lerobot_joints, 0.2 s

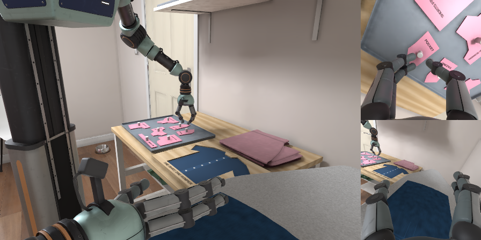R joints -7 37 67 -48 79 138, 427 -308 255, 42 90 -7, 87 -39 29, 126, tips 0 -75 146, 12 74 147, -12 74 147. L joints -30 54 76 62 -52 -22, 234 584 72, 1 0 -100, -99 14 0, 19, tips 0 19 145, 12 -18 146, -12 -18 146. Torso joints 917. Base. Camera 516 -601 457, -24 92 -30, 97 25 -1
{"right_j1.pos": -7.4, "right_j2.pos": 36.8, "right_j3.pos": 66.9, "right_j4.pos": -48.2, "right_j5.pos": 79.2, "right_j6.pos": 137.9, "right_grip.pos": 100, "right_thumb_x.pos": 0.0, "right_thumb_y.pos": -74.9, "right_thumb_z.pos": 145.6, "right_index_x.pos": 11.5, "right_index_y.pos": 73.6, "right_index_z.pos": 146.7, "right_middle_x.pos": -11.5, "right_middle_y.pos": 73.6, "right_middle_z.pos": 146.7, "left_j1.pos": -29.8, "left_j2.pos": 54.2, "left_j3.pos": 76.0, "left_j4.pos": 62.2, "left_j5.pos": -52.4, "left_j6.pos": -22.2, "left_grip.pos": 15, "left_thumb_x.pos": 0.0, "left_thumb_y.pos": 18.8, "left_thumb_z.pos": 145.2, "left_index_x.pos": 11.5, "left_index_y.pos": -17.7, "left_index_z.pos": 146.4, "left_middle_x.pos": -11.5, "left_middle_y.pos": -17.7, "left_middle_z.pos": 146.4, "t1.pos": 916.7, "forward.pos": 0.0, "left.pos": 0.0, "turn_left.pos": 0.0}

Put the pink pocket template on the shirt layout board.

{"right_j1.pos": -7.4, "right_j2.pos": 36.8, "right_j3.pos": 67.0, "right_j4.pos": -48.2, "right_j5.pos": 79.2, "right_j6.pos": 137.9, "right_grip.pos": 100, "right_thumb_x.pos": 0.0, "right_thumb_y.pos": -74.9, "right_thumb_z.pos": 145.6, "right_index_x.pos": 11.5, "right_index_y.pos": 73.6, "right_index_z.pos": 146.8, "right_middle_x.pos": -11.5, "right_middle_y.pos": 73.6, "right_middle_z.pos": 146.8, "left_j1.pos": -29.7, "left_j2.pos": 54.1, "left_j3.pos": 76.0, "left_j4.pos": 61.9, "left_j5.pos": -52.6, "left_j6.pos": -21.8, "left_grip.pos": 16, "left_thumb_x.pos": 0.0, "left_thumb_y.pos": 18.7, "left_thumb_z.pos": 145.1, "left_index_x.pos": 11.5, "left_index_y.pos": -17.4, "left_index_z.pos": 146.3, "left_middle_x.pos": -11.5, "left_middle_y.pos": -17.4, "left_middle_z.pos": 146.3, "t1.pos": 916.7, "forward.pos": -0.1, "left.pos": 0.1, "turn_left.pos": 0.0}
